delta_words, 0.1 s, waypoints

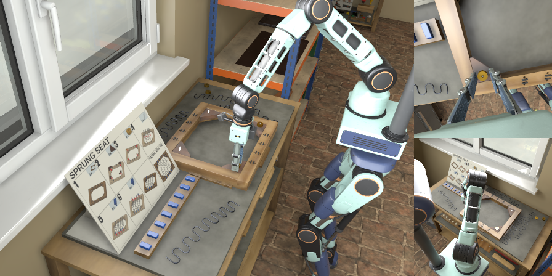R 163 991 1170, 0 100 1, 33 0 95, 36. Base. Camera 1070, 3 60 80, 100 -5 0

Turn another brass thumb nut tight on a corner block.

R near 1 cw 10 close 20 B500500500
